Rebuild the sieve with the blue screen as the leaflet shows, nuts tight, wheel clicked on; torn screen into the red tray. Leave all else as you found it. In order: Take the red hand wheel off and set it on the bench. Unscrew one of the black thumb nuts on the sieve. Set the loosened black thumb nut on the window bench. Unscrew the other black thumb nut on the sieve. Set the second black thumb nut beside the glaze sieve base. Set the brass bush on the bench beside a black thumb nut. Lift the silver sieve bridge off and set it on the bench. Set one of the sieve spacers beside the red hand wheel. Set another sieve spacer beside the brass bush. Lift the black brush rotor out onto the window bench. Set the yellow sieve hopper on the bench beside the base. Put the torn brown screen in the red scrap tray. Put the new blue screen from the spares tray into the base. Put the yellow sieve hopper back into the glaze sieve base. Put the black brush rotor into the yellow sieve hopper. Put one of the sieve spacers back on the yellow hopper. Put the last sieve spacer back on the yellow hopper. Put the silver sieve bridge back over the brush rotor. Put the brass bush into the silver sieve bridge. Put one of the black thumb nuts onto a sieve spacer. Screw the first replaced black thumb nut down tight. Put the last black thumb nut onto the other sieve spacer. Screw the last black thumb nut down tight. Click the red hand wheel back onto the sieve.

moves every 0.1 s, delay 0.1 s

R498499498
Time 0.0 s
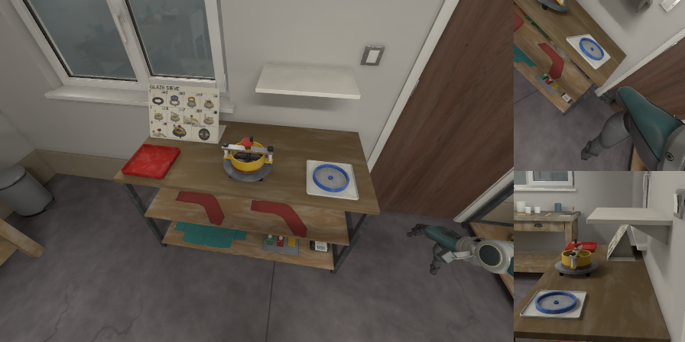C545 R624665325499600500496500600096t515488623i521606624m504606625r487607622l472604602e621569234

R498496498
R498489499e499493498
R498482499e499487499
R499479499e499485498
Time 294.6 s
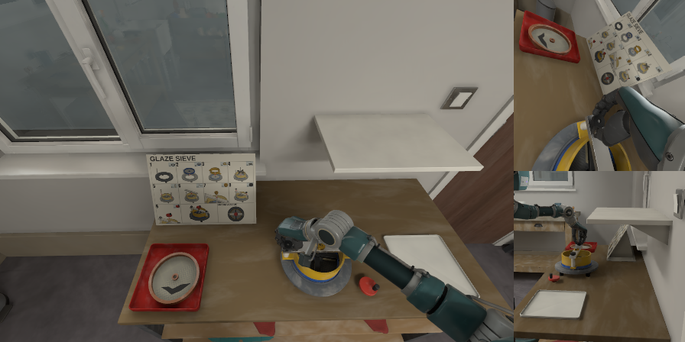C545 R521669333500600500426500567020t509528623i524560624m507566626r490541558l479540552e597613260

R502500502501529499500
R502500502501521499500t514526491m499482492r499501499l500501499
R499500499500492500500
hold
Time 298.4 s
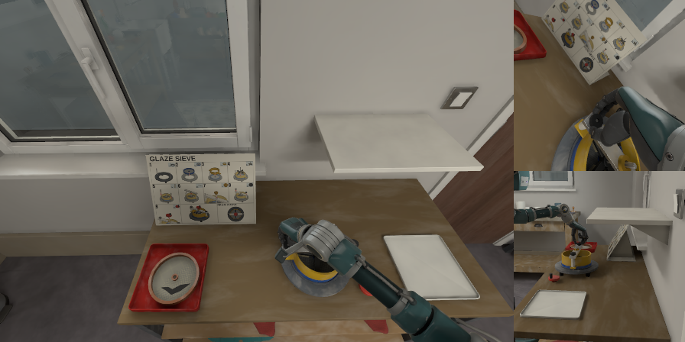C545 R522669334500600500459500591024t515525625i524563626m506565626r490540566l478540559e590621252

R499501498500507499500t502525492i498487495m500489495r500500497l501500497
R499500498500513500500t503528490i497485494m499487494
R499500499500516500500t503528490i497484494m499485494r500500497
R499500499500516500500r500500497l500500498
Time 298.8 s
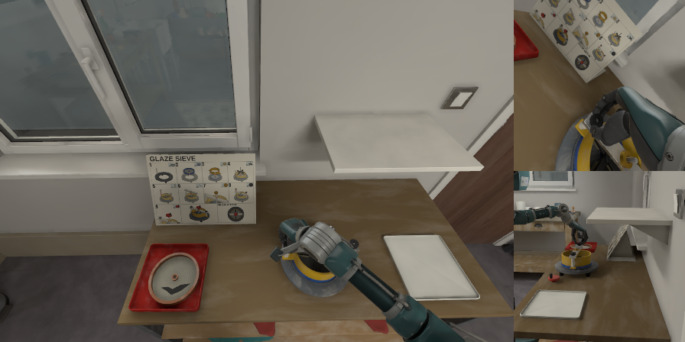C545 R522669334500600499469501595021t513528624i524562625m506566625r490540563l479540556e588623251

R500500499500516499500t506527490i497485495l500500498
R500500499500517499500r500500497l500501498
R500500499500517500500
R500500498500516500500t510527490m499484493r500501497l500501498
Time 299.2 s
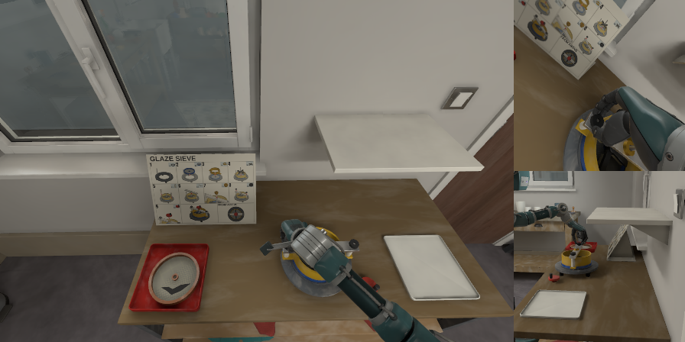C545 R522669334500600499494501600020t509529623i524561625m506566625r490540560l479540554e580629248

R500500498500513499500
R500500499500509499500t513527490r500501498l500501498
R501500499500507499500
R501500498500506500500t516527490m500483493r500501499
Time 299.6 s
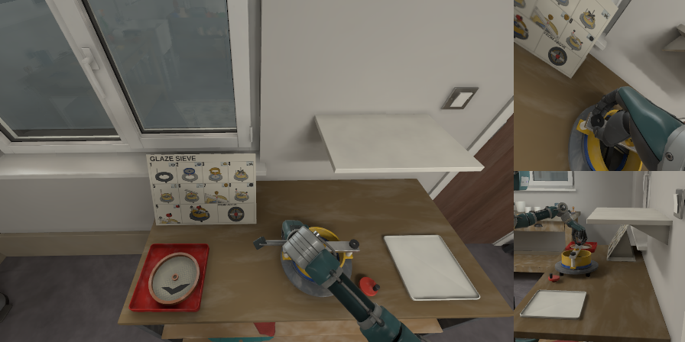C545 R522669334500600499506501600019t508529623i524560625m505566625r490541558l478541552e576632247

R499500499500498500500
hold
Rt517528490r499501499l500500499
hold
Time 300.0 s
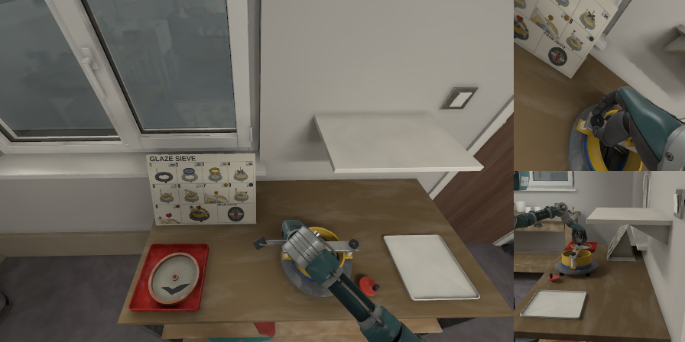C545 R521669334500600500505500600020t510529624i524560625m506566625r490542556l478542551e576632248

hold
R500499499t510517495i498491497m499489496
Rt501503500i500499500m500498500
R499498499t499499500i500501500m500501500l500500501
Rt500499500i499502500m500501500
R499498499t501498500i499502500m500502500
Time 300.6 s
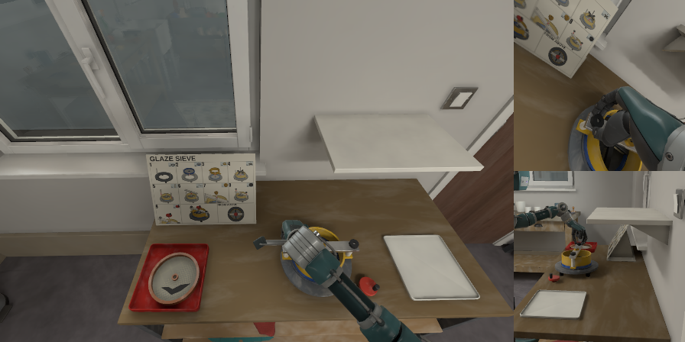C545 R522669334500600499505501600024t509527624i525562626m506568626r490542556l478542551e576632248

R500495499t501498500i500502500r501500500
R500484499t502493500i500510499m500507499r501498502l501499502
R503472498500499500500t503489500i500517499m500511499r500499504
R516469493500496500500t504486500i499520499m500516499l501498505
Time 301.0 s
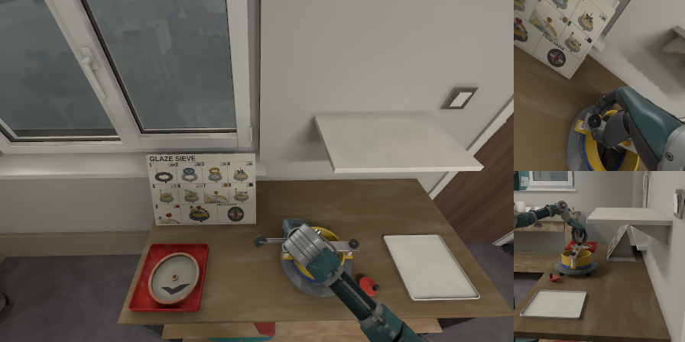C545 R522665334500600499506501600033t510522624i525569625m506572625r490541557l478541552e576631248

R533474488500494500500t503484500i499518500m500517500r500499506
R547486484500494500500t502484500i499514500m500516500r500499505l500500503
R552495483500494500500m500509500r500499505l500500502
R554501482500494499500t501494500m500503500r500500502l500500502
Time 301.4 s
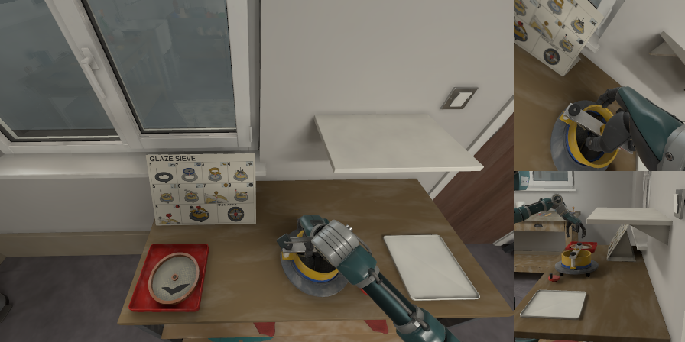C545 R536656329500600500498500600073t514504624i524591625m506593625r490540564l478540557e588625244

R553502482500494500500r500500502
R553504482500494500500e545445471
R553507482500494500500l501500501
R553509482500494500500
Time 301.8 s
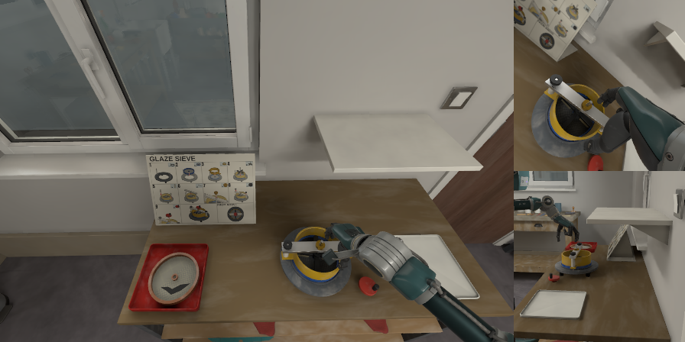C545 R560658322500600500489500599079t515500624i524593625m506594625r490540566l478540559e610601230

R552512483500494500500
R550515484500494500500
R548521484500494499500
R541531487500494499500
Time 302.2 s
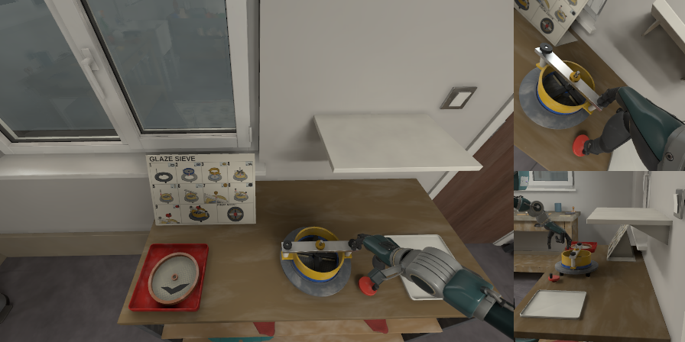C545 R579663316500600500481500598079t515500624i524593625m506594625r490540566l479540559e617584225

R533540489500493500500
R520549493500494500500e498511514
R508551497500494499500e493527511
R498541499
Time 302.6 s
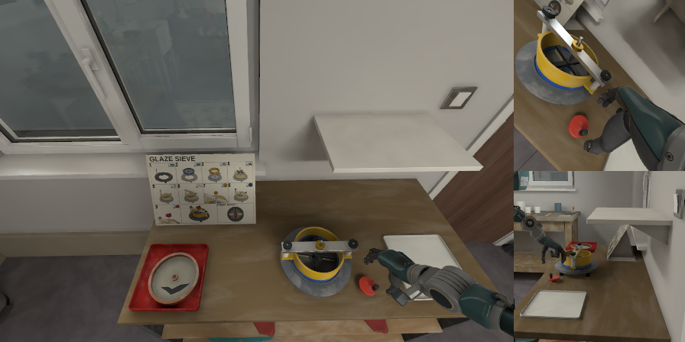C545 R590683312500600500471500596079t515500624i524593625m506594625r490540566l479540559e618582229

R498525500500497499500
R498512498
R499505498
hold
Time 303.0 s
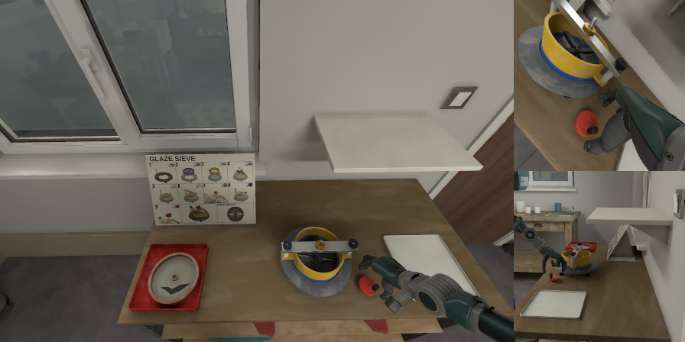C545 R590690312501600500469501595079t515500624i524593625m506594625r490540566l479540559e617587231

hold
R498499499
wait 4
R497499499
hold
hold
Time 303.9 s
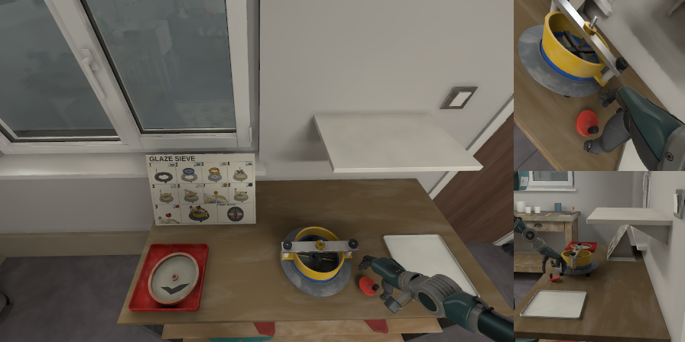C545 R590690313501600500469501595079t515500624i524593625m506594625r490540566l479540559e616588231

hold
R498510499501499500500t500506500i500493500m500495500
R498519499
R497522499t500506500i500493500m500495500
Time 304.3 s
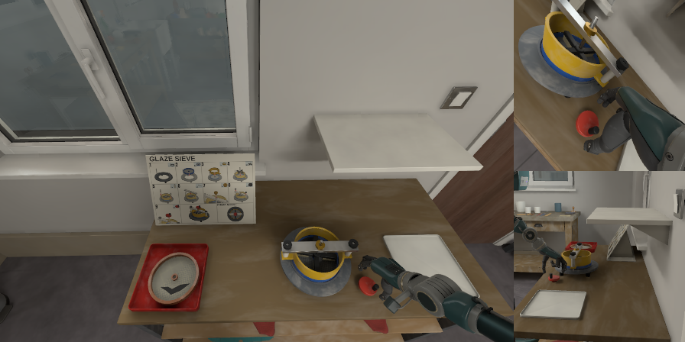C545 R590692313501600500468500595077t515501624i524592625m506593625r490540566l479540559e616588232

R498517499t500506500i500493500m500495500
R498511499t500505500i500494500m500495500
R498505499500500501500t500505500i500494500m500495500
Rt500505500i500495500m500495500
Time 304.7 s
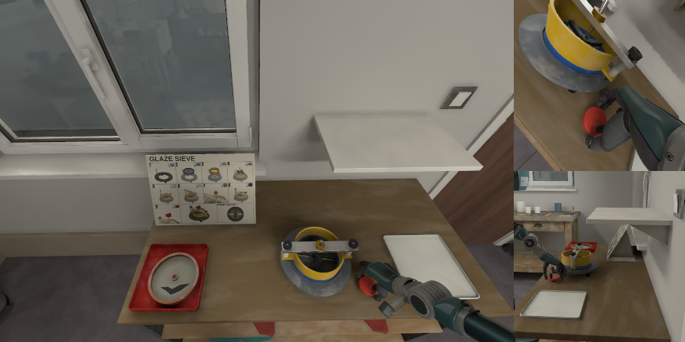C545 R590699313500600500468500595059t515509624i524581625m506585625r490540566l479540559e614593234

R499500499t500505500i500495500m500495500
R498501498t500499500i500500501m500495500
R498501498t500499500i500501500m500495500
Rt500501500i500499500m500499500
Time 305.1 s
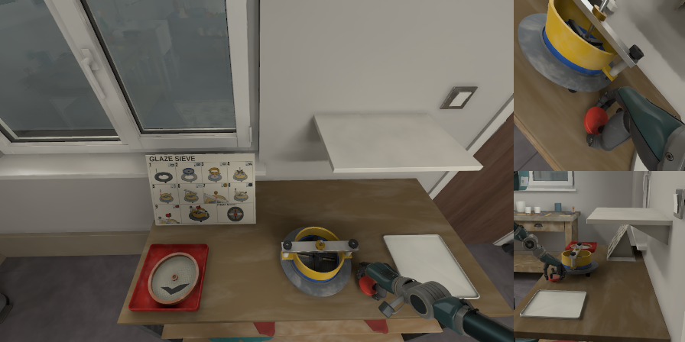C545 R590700313499600500468499595054t515511624i524580626m506580625r490540566l479540559e614593235

Rt501514499i499494499m500496499r500501498l500500499
Rt502525497i499489499m500491498r500500497l500500497
Rt502531494i499486498m500487497
Ri499486498r500500497
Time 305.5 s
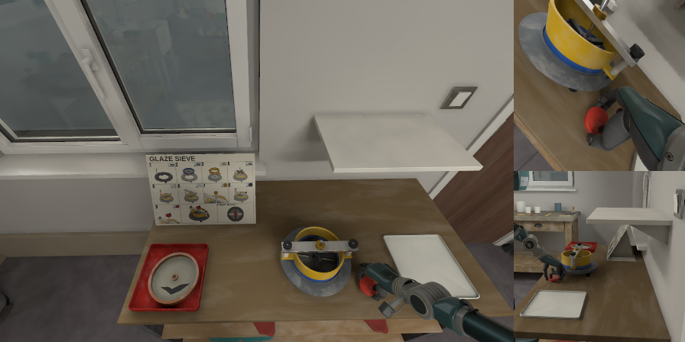C545 R590700313499600500468500595051t515513624i524578625m506579625r490540564l479540557e614593235

R497493499t502530493i499484497m500485496r500500497l501501498
R497482499r500500497l501501498
R497472499r500500497l500501498
R498468499
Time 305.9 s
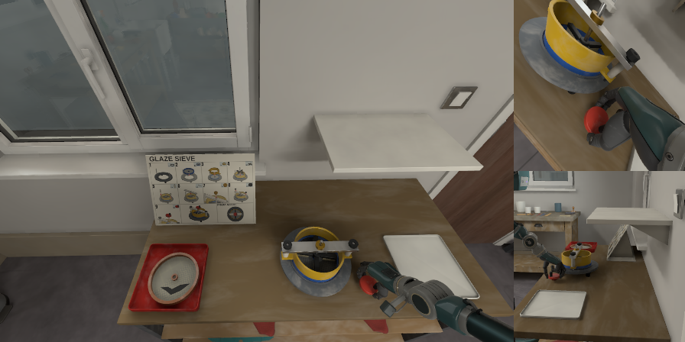C545 R590694312499600500468500595050t515514624i524578625m506579625r490540561l479541555e616590233

R498468499r500501497l500500498
R498469499
R494464501
R488454504r499501498l500501498
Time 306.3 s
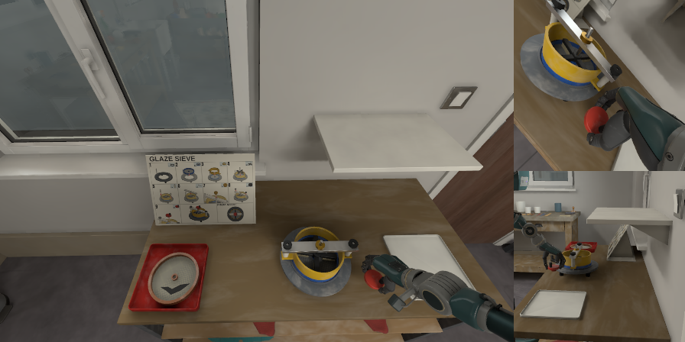C545 R589684313500600500468500595050t515514624i524578625m506579625r490541558l479541553e618583232

R477449509e507470503
R466452515500499500500e503487503
R459460519r500502499e498509504
R455468523e493528507
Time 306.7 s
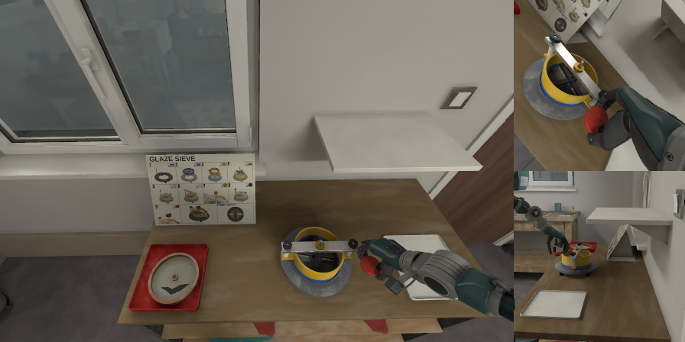C545 R578663319500600500468499595050t515514624i524578625m506579625r490542556l478542551e620575232

R452474525e488542511
R450477526500500500500
R449481526
R450488526
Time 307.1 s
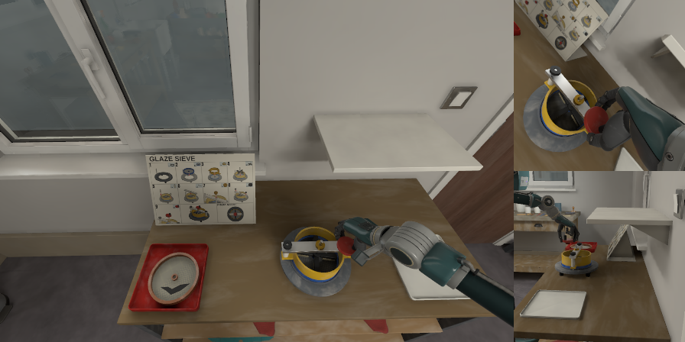C545 R559654329500600500468500595050t515514624i524578625m506579625r490543556l478542551e613594239

R459497521
R477507511
R492511502
R499508499
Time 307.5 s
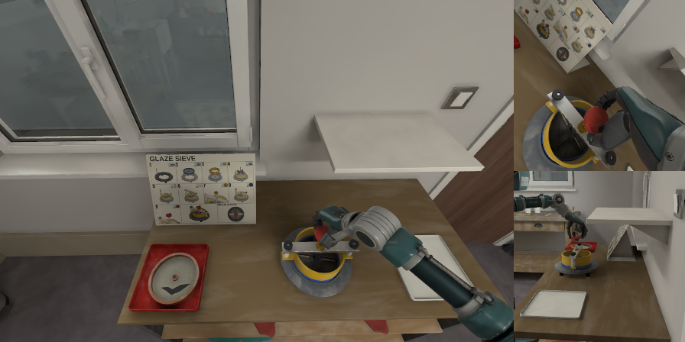C545 R548655334500600500467500595050t515514624i524578625m506579625r490543556l478542551e607605245

hold
hold
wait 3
R500500499
hold
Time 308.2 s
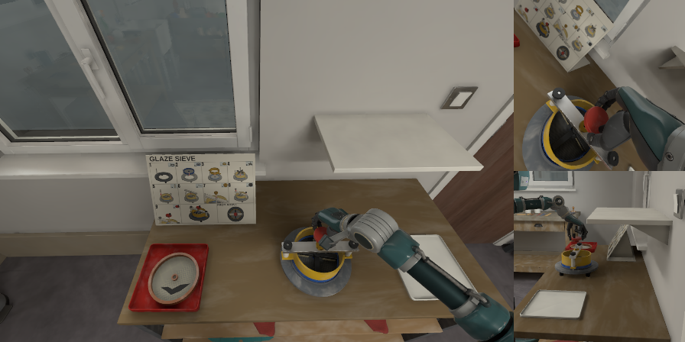C545 R548656335500600500467500595050t515514624i524578625m506579625r490543556l478542551e605606245

hold
hold
R501503498
R502506497
R502506498
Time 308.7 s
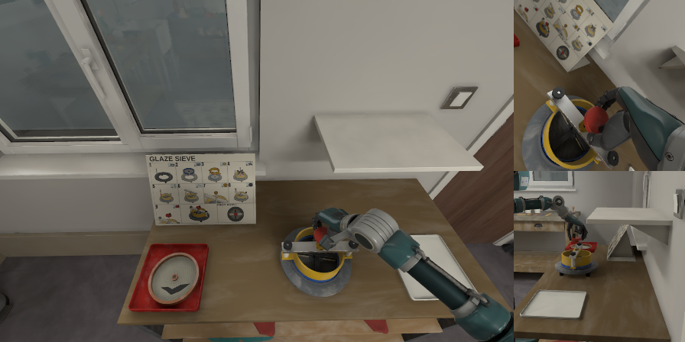C545 R548657335500600500467500595050t515514624i524578625m506579625r490543556l478542551e606606245

R501503499
hold
hold
hold
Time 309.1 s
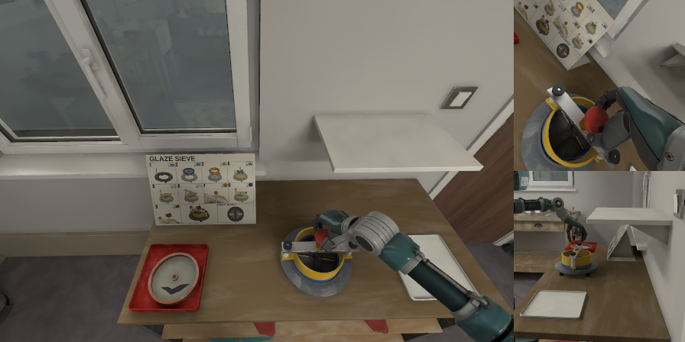C545 R549658335500600500467500595050t515514624i524578625m506579625r490543556l478542551e606606244

R499500498
R498502498
R498503499
R499505499t503530493i498484497
R499505499
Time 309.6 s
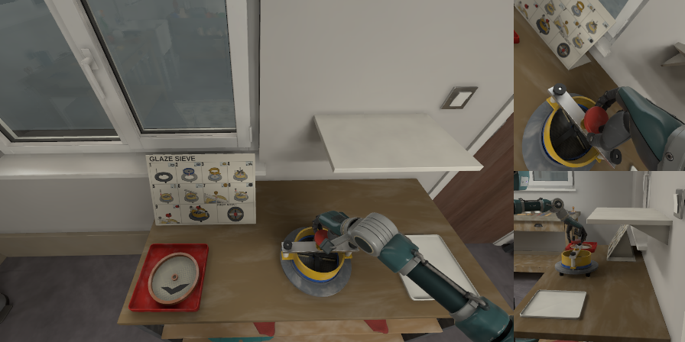C545 R549660334500600500467500595050t515514624i524578625m506579625r490543556l478542551e605607244

R499506499
R499504499
hold
hold
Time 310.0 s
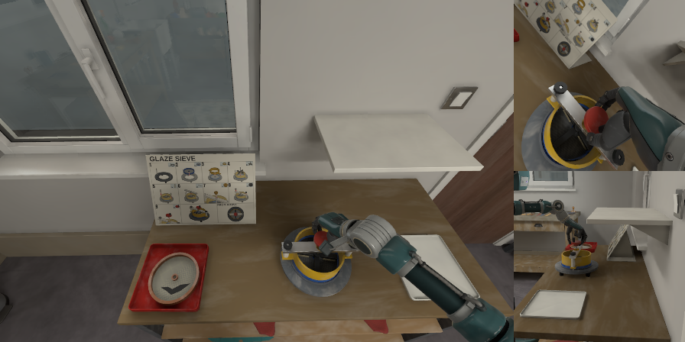C545 R549662334500600500467500595050t516514624i524578625m506579625r490543556l478542551e605608244

hold
R499501499t503537490i498480496m499482495
R499503499t504538489i497479496m499481495
R499505499t504539489
R499506499
R499506499
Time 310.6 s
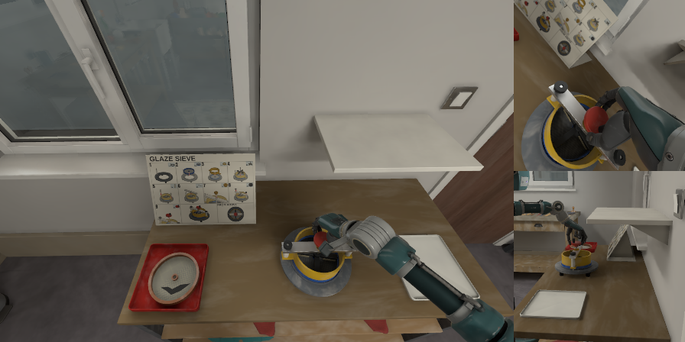C545 R549663334500600500467500595050t517514624i523578625m506579625r490543556l478542551e605608244

R500508498
R500510498
R500512498t502539489
R500515498
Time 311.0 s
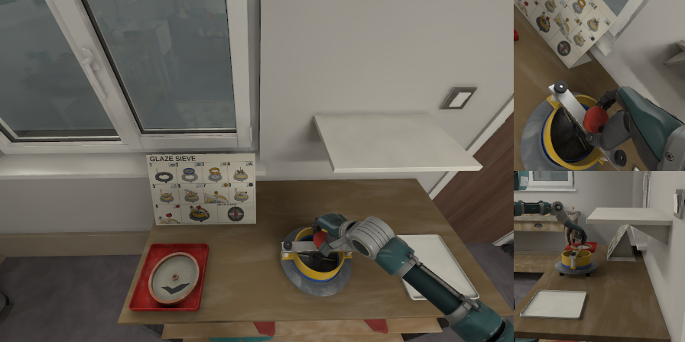C545 R549663335499600501467499595050t517514624i523578625m506578625r490543556l478542551e604609244

R500499499
R500499499
R499501500500500500500
R499501499
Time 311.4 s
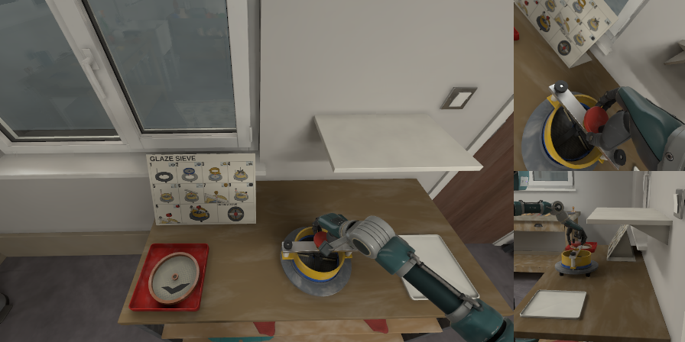C545 R549663335500600500467500595050t516514624i523578625m506579625r490543556l478542551e605608244

hold
hold
R500499498
R500497498
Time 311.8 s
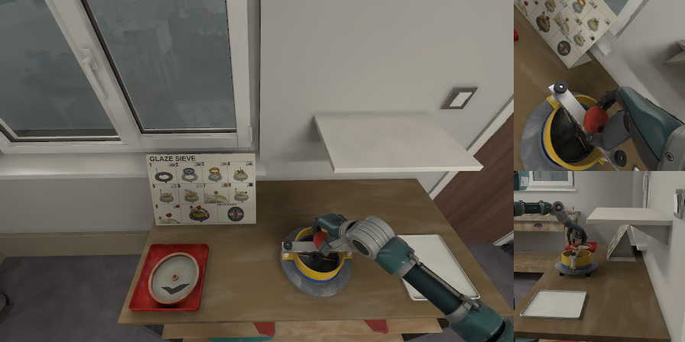C545 R549663335499600501468499595050t516514624i523578625m505578625r490543556l478542551e604608244

hold
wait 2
R499500499
R499501499
hold
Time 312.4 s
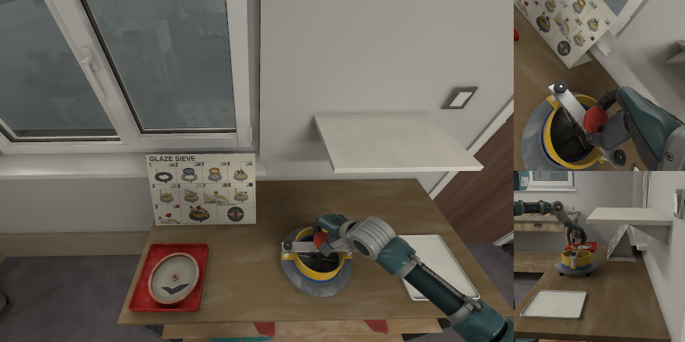C545 R549663334499600501467499595050t516514624i523578625m505578625r490543556l478542551e604608243

R499501499
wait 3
Rt500521497i500489499m500490498
R500500499t500499500i500499500m500499500
R500499499i500501500m500501500
Rt500499500i499502500m500502500
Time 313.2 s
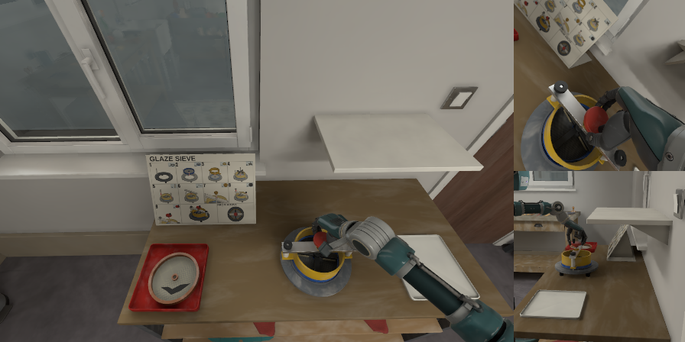C545 R549663335499600501468499595051t517513625i524579626m506579626r490543556l478542551e604608244

R499498498t500499500i499502500m500502500
R499495498t500498500i500502500m500502500
R499484499t499492500i500508500m500508500r500498504l500499503
R498471499t499490500i501513500m500512500r500499503
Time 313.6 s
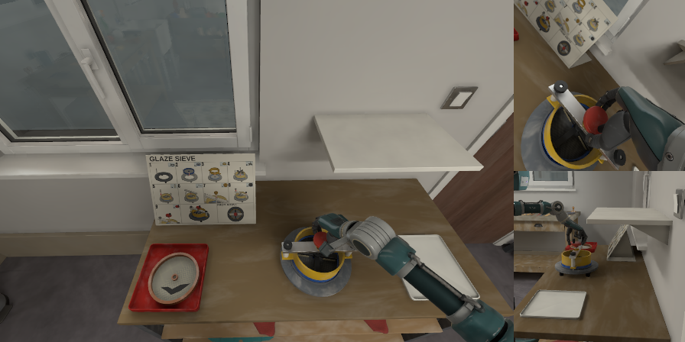C545 R549662334500600501467499595056t517511625i523582626m506582626r490543556l478542551e605608243

R498461499t499492500i500509500m501509500r500498507l501498506
R499458499t499497500i500503500m501503500
R499458499r500500504l500500503
R499461499r500500502l500500502
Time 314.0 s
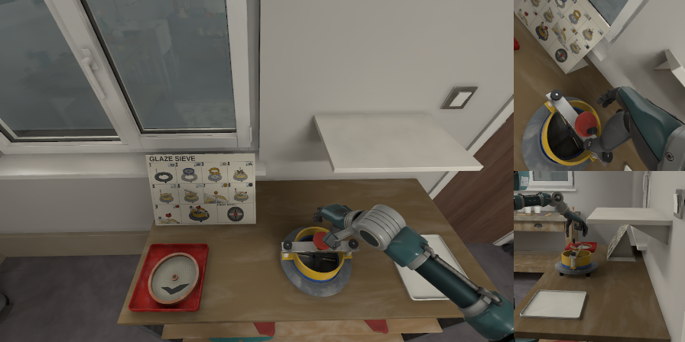C545 R549649334500600501467499595076t516502625i523593626m506592626r490541562l479540557e608603246

R499475499r500500502l500500502
R499490499
Rr500500502
R499499499
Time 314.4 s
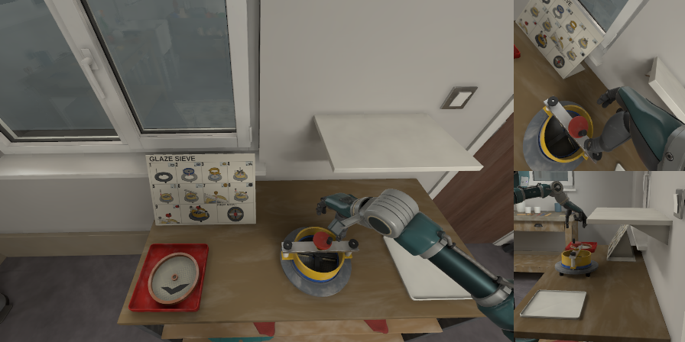C545 R549639334499600501467499595075t515502625i523592626m507592626r490541565l478540559e610599248

hold
hold
hold
hold
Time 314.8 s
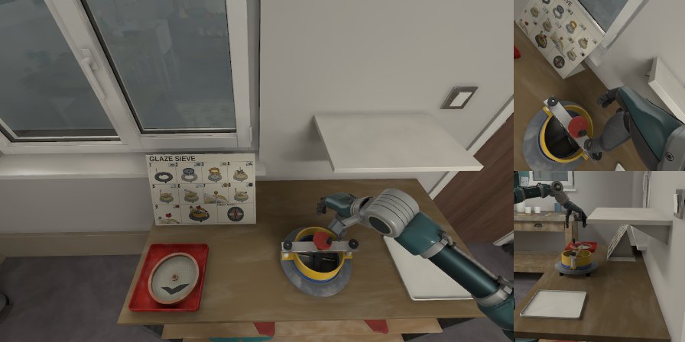C545 R549638334499600501467499595075t515502625i523592626m507592626r490541566l478540559e610599248

hold
hold
hold
hold
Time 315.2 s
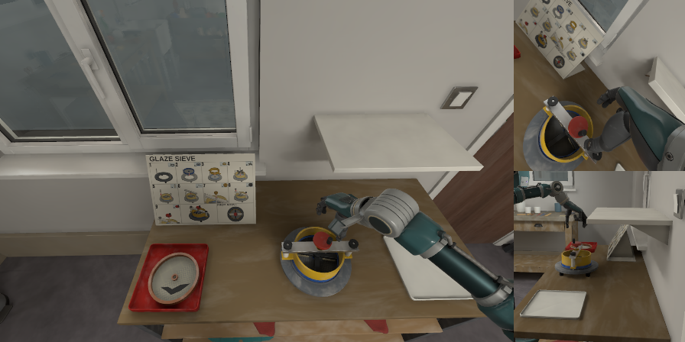C545 R549638334499600501467499595075t515502625i523592626m507592626r490541566l478540559e610599248

done
